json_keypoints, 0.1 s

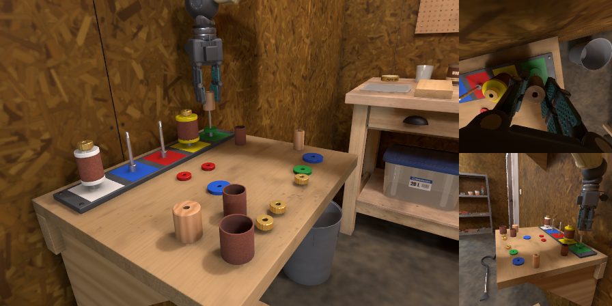R 850 -589 1009, 1 0 -100, -82 -58 -1, 32. Base. Camera 631 208 1165, 19 -91 -37, -98 -19 -4
{"arm": {"points": [849.0, -589.3, 1129.5, 870.8, -574.3, 1009.6, 828.6, -603.9, 1009.3]}, "base": [0.0, 0.0, 0.000]}

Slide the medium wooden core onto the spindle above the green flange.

{"arm": {"points": [849.2, -589.6, 1100.3, 867.9, -577.0, 980.5, 832.3, -602.0, 980.2]}, "base": [-0.1, 0.0, 0.000]}
